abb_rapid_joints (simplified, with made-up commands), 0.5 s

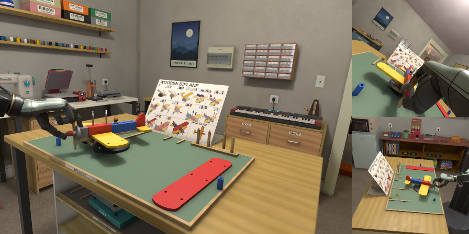R joints 4 -12 112 -64 -74 73, 465 -228 105, 17 -50 -85, 26 -81 53, 24, tips 19 31 148, 20 94 150, 8 54 76, -13 52 67. Torso joints 755. Base. Camera -340 -254 332, 89 -41 -22, -40 -91 5
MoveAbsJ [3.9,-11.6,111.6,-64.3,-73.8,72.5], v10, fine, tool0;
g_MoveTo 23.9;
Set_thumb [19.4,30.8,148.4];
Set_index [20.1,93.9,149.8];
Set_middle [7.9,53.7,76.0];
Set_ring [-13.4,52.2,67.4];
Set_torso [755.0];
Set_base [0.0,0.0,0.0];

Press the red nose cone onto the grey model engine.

MoveAbsJ [4.2,-11.6,111.9,-63.8,-73.9,72.0], v10, fine, tool0;
g_MoveTo 29.3;
Set_thumb [19.2,26.5,148.4];
Set_index [20.0,98.6,149.8];
Set_middle [7.9,53.4,76.3];
Set_ring [-13.4,52.3,67.5];
Set_base [0.1,0.0,0.0];
